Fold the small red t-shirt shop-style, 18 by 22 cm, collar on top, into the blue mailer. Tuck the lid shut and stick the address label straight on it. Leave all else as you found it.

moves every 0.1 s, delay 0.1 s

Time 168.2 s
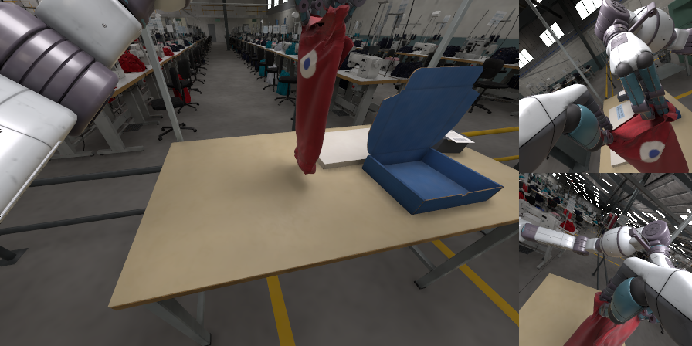C539 R538493362476597495403476504000t519546653i530563655m506562655e644507301 L532493391524597505410524464000t521457654i530438655m506439653e432514316

hold
hold
hold
hold
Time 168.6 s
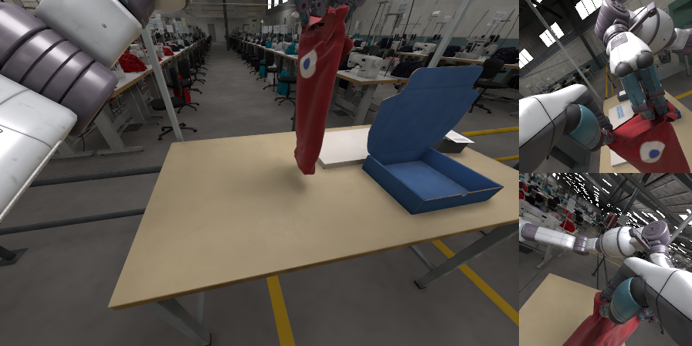C539 R538493362476597495403476504000t519546653i530563655m506562655e644507301 L532493391524597505410524464000t521457654i530438655m506439653e432514316

hold
hold
hold
hold
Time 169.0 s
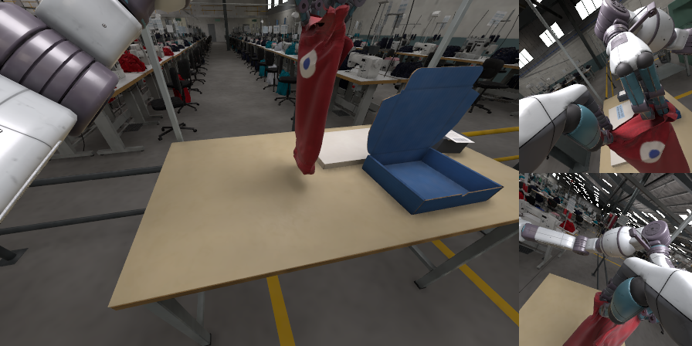C539 R538493362476597495403476504000t519546653i530563655m506562655e644507301 L532493391524597505410524464000t521457654i530438655m506439653e432514316

hold
hold
hold
hold
hold
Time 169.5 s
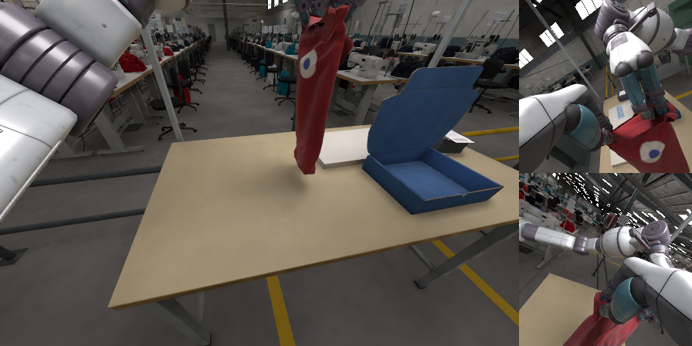C539 R538493362476597495403476504000t519546653i530563655m506562655e644507301 L532493391524597505410524464000t521457654i530438655m506439653e432514316

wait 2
R500499499 L500499500
R501495498 L500496498
R501491496500500501500 L501492496500500499500
R501489495 L501489495
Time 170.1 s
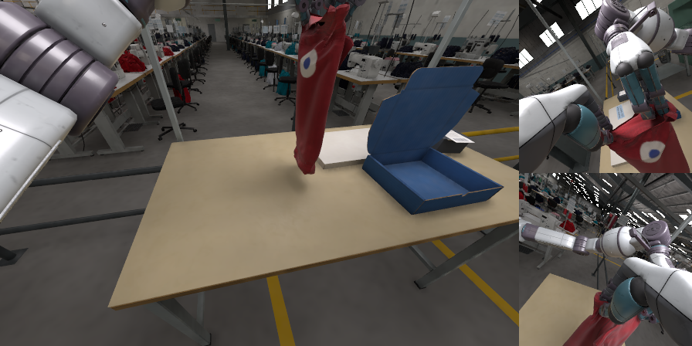C539 R538493361476597495403476504000t519546653i530563655m506562655e644507301 L532493390524597505410524464000t521457654i530438655m506439653e432514316

R501489495 L501488495500500499500
R501489495500500501500 L501488495500500499500
R501490495 L501489496
R501490496499500501500 L501490496500500499500
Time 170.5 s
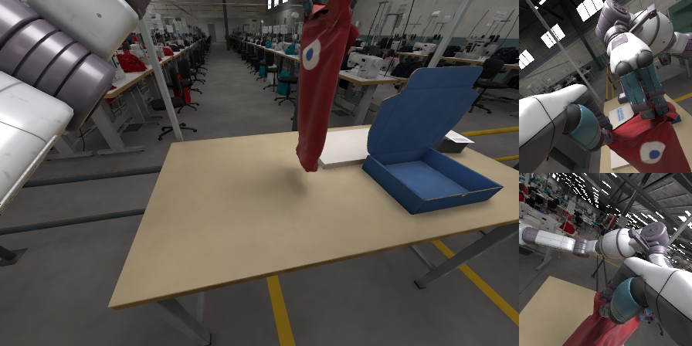C539 R538488359475597495403475504000t519546653i530563655m506562655e644505300 L533488388525597505410525463000t521457654i530438655m506439653e433512316

R501489496 L501490495
R501489495500500501500 L501490495500500499500
R501490495500500501500 L501490496500500499500
R501494497 L501493497
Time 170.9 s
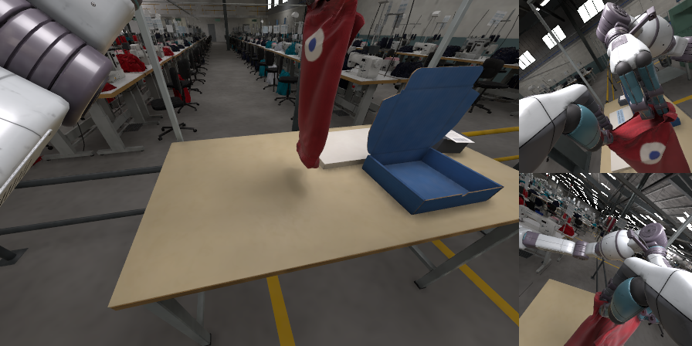C539 R539483358473596495404474504000t519546653i530563655m506562655e643504300 L533484386526596505411526463000t521457654i530438655m506439653e433510315

R501497499 L500497499
hold
hold
hold
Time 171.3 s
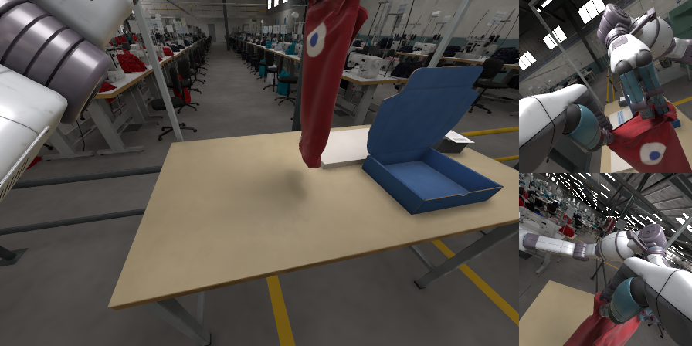C539 R539482357473596494404473504000t519546653i530563655m506562655e643503299 L533482386527596505411527463000t521457654i530438655m506439653e433509315

hold
hold
hold
B496496500
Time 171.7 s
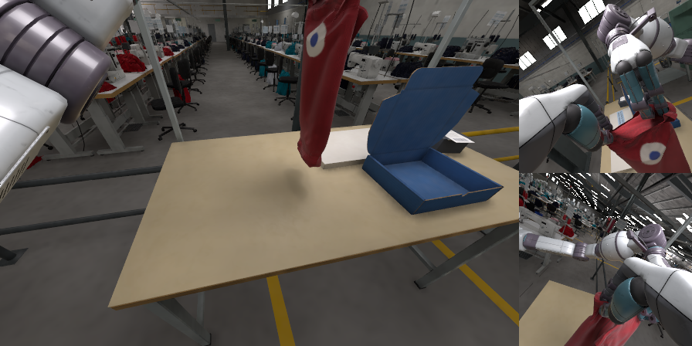C539 R539482357473596494404473504000t519546653i530563655m506562655e643503299 L533482386527596505411527463000t521457654i530438655m506439653e433509315

B489489500
B480480500
B474473500
B469469500
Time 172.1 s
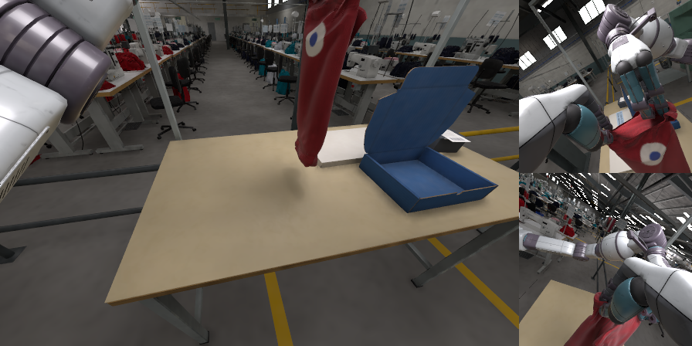C539 R539482357474596494404474504000t519546653i530563655m506562655e644503299 L533482386527596505411527463000t521457654i530438655m506439653e434509314

B467467500
B467468500
B471470500
B476475500
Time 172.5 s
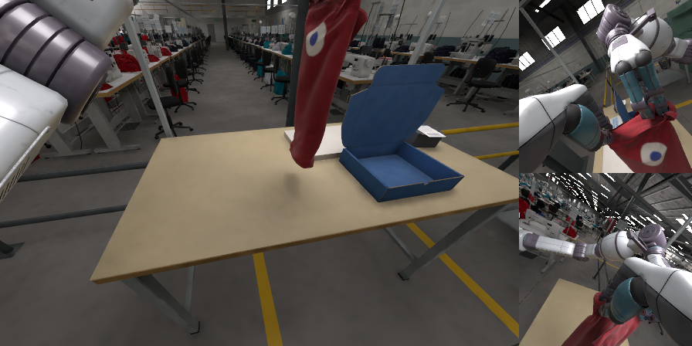C539 R539482357473596494404473504000t519546653i530563655m506562655e643503300 L533482386527596505411527463000t521457654i530438655m506439653e433509315

B482482500
B490490500
hold
B501498500
